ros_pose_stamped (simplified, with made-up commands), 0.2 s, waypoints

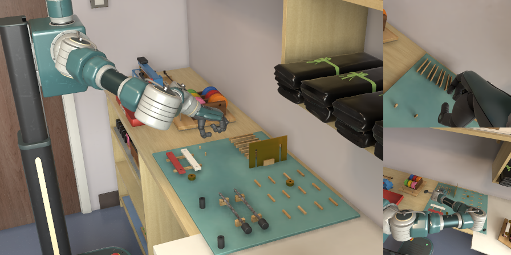R 488 -174 94, 18 -2 -98, 98 -3 18, 11, tips 18 28 107, 17 65 108, 6 43 74, -10 40 66, -22 39 59. Base. Camera -57 -1569 833, 28 86 -43, 94 -33 -4
pose: {position: {x: 0.4878, y: -0.1745, z: 0.0944}, orientation: {x: 0.715, y: 0.693, z: 0.056, w: 0.069}}
gripper: {position: 0.0108}
thumb: {thumb_x: 0.0175, thumb_y: 0.0283, thumb_z: 0.1068}
index: {index_x: 0.0175, index_y: 0.0649, index_z: 0.1078}
middle: {middle_x: 0.0060, middle_y: 0.0433, middle_z: 0.0742}
ring: {ring_x: -0.0095, ring_y: 0.0403, ring_z: 0.0661}
little: {little_x: -0.0215, little_y: 0.0394, little_z: 0.0594}
base: {forward: 0.0000, left: 0.0000, turn_left: 0.000}

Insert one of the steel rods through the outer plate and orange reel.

pose: {position: {x: 0.4819, y: -0.2279, z: 0.0887}, orientation: {x: 0.717, y: 0.694, z: 0.041, w: 0.052}}
gripper: {position: 0.0096}
thumb: {thumb_x: 0.0175, thumb_y: 0.0283, thumb_z: 0.1058}
index: {index_x: 0.0185, index_y: 0.0619, index_z: 0.1067}
middle: {middle_x: 0.0060, middle_y: 0.0433, middle_z: 0.0732}
ring: {ring_x: -0.0095, ring_y: 0.0403, ring_z: 0.0651}
little: {little_x: -0.0215, little_y: 0.0386, little_z: 0.0587}
